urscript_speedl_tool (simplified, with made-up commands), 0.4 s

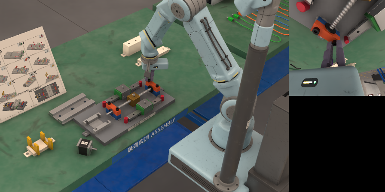R 66 1137 1513, -1 100 0, -99 -1 -14, 10. Base. Camera 1217, 3 63 77, 100 -4 0

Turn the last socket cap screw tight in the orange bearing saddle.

speedl(in_tool([-0.011, -0.005, 0.000, 0.00, 0.00, 2.23]), a=5)
rq_move(254)
set_base([0.000, 0.000, 0.000])
